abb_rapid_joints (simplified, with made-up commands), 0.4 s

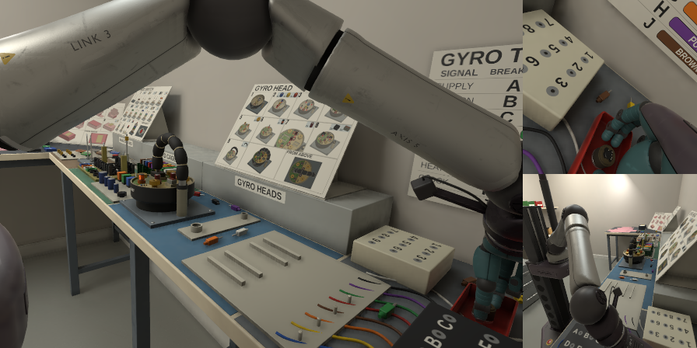R joints 28 61 -29 60 69 48 -75, 627 -398 827, 0 0 -100, 100 -6 0, 36, tips 15 21 124, 23 72 125, 6 72 125, -10 40 65, -21 39 59. Torso joints 601. Base. Camera 116 -403 1081, 72 66 -21, 68 -73 7
MoveAbsJ [27.7,61.4,-29.4,60.2,68.6,47.5,-75.4], v10, fine, tool0;
g_MoveTo 35.6;
Set_thumb [15.1,21.4,123.9];
Set_index [23.4,71.8,124.9];
Set_middle [6.2,72.2,124.9];
Set_ring [-9.8,40.5,65.4];
Set_little [-21.3,39.5,58.8];
Set_torso [601.0];
Set_base [0.0,0.0,0.0];

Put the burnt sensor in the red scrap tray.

MoveAbsJ [26.4,54.3,-33.0,63.9,66.5,52.2,-73.8], v150, fine, tool0;
g_MoveTo 58.7;
Set_thumb [15.0,9.4,123.9];
Set_index [23.4,83.8,124.9];
Set_middle [6.2,84.2,124.9];
Set_ring [-9.8,40.5,65.5];
Set_little [-20.8,39.6,59.1];
Set_base [-0.1,0.1,0.0];
